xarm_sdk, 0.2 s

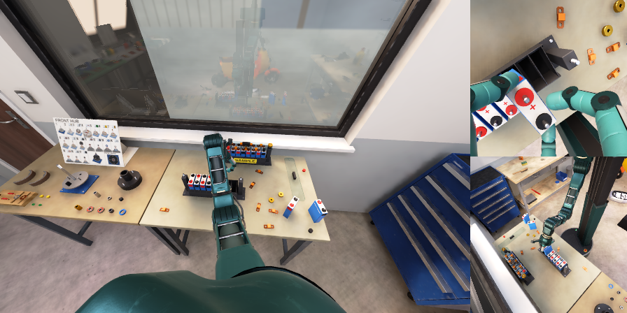R 475 349 1048, 14 -26 -95, -52 -84 15, 49, tips 0 -46 152, 5 3 142, -40 23 153. Base. Head 34 46. Camera 97 46 1651, 57 39 -72, 56 -83 0
arm.set_servo_cartesian([474.7, 348.6, 1048.0, 170.8, -14.8, -29.5])
arm.set_gripper_position(279)
arm.move_thumb(0.0, -46.0, 152.2)
arm.move_index(5.2, 3.0, 141.6)
arm.move_middle(-39.6, 22.8, 152.6)
base.move(0.0, 0.0, 0.0)
head.move(34.3, 45.9)

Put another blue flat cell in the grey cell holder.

arm.set_servo_cartesian([474.2, 348.3, 1041.6, 171.2, -14.7, -29.5])
arm.set_gripper_position(196)
arm.move_thumb(0.0, -12.4, 141.3)
arm.move_index(4.9, 3.4, 141.7)
arm.move_middle(-1.6, -0.7, 135.5)
